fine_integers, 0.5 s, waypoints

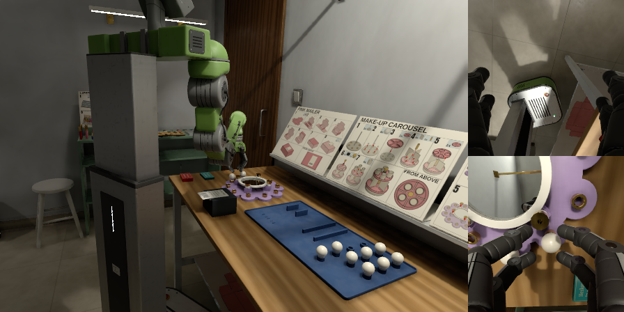R 510 -9 96, 1 0 -100, -86 51 0, 27, tips 19 -22 147, 18 21 146, -18 21 147, -18 -21 146. L 269 564 150, 0 0 -100, 95 -31 0, 126, tips 18 74 147, 18 -74 147, -18 -74 147, -18 74 147. Base. Camera -663 -861 539, 78 57 -25, 60 -80 4
51023,-939,9625,-15574,27183,6,2704,1882,-2221,14653,1842,2083,14643,-1842,2052,14655,-1842,-2082,14633,26932,56446,15044,-25417,-18431,11,12610,1842,7400,14657,1842,-7407,14654,-1842,-7407,14654,-1842,7408,14653,0,0,0

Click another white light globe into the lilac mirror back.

46829,-20560,10553,-15866,27159,-51,2814,1855,-2260,14638,1842,2183,14643,-1842,2307,14688,-1842,-2257,14584,26925,56392,15069,-25399,-18418,-12,12610,1842,7401,14657,1842,-7408,14653,-1842,-7408,14653,-1842,7408,14653,-10,-9,-2
